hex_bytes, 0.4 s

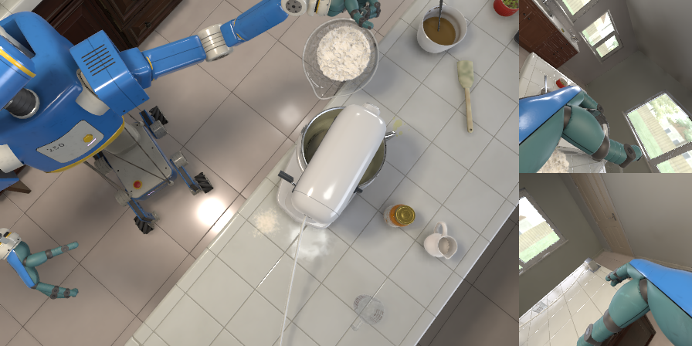R -458 901 -91, 92 40 4, -5 21 -98, 96, tips 15 -12 123, 21 106 124, 4 106 125. L 295 820 511, 62 -12 -77, -78 -15 -61, 23, tips 35 2 123, 16 -35 63, 3 -37 64. Base. Camera 1229, 0 99 16, 100 0 0

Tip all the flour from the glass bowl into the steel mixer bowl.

80080080080080080000080080080080080080080080080086383A8C4A0E704A8AC48800800800800800800800800800800800800
